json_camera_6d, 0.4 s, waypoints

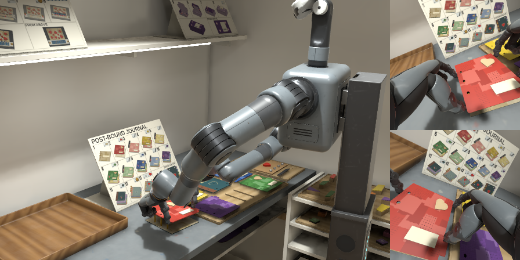R -35 271 1807, -19 97 15, -62 -23 75, 46, tips 16 3 124, 27 87 125, 6 44 73, -13 40 65. L -130 306 1677, 18 85 49, 79 17 -59, 46, tips 16 -4 123, 27 -89 125, 6 -44 73, -13 -40 65. Base. Camera 806, 3 -96 -27
{"right": {"position": [-0.035, 0.271, 1.807], "rotation": [-0.762, -0.048, -0.646, -0.620, -0.235, 0.748], "gripper": 0.046, "thumb": [0.016, 0.003, 0.124], "index": [0.027, 0.087, 0.125], "middle": [0.006, 0.044, 0.073], "ring": [-0.013, 0.040, 0.065]}, "left": {"position": [-0.130, 0.306, 1.677], "rotation": [0.585, -0.499, 0.640, 0.790, 0.171, -0.589], "gripper": 0.046, "thumb": [0.016, -0.004, 0.123], "index": [0.027, -0.089, 0.125], "middle": [0.006, -0.044, 0.073], "ring": [-0.013, -0.040, 0.065]}, "base": [0.000, 0.000, 0.000]}

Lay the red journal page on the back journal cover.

{"right": {"position": [-0.036, 0.276, 1.808], "rotation": [-0.762, -0.046, -0.646, -0.620, -0.234, 0.749], "gripper": 0.046, "thumb": [0.017, 0.003, 0.124], "index": [0.027, 0.087, 0.125], "middle": [0.006, 0.044, 0.073], "ring": [-0.013, 0.040, 0.066]}, "left": {"position": [-0.130, 0.313, 1.679], "rotation": [0.584, -0.501, 0.639, 0.790, 0.170, -0.589], "gripper": 0.046, "thumb": [0.017, -0.004, 0.124], "index": [0.028, -0.089, 0.125], "middle": [0.006, -0.044, 0.073], "ring": [-0.013, -0.040, 0.065]}, "base": [0.000, 0.000, 0.000]}
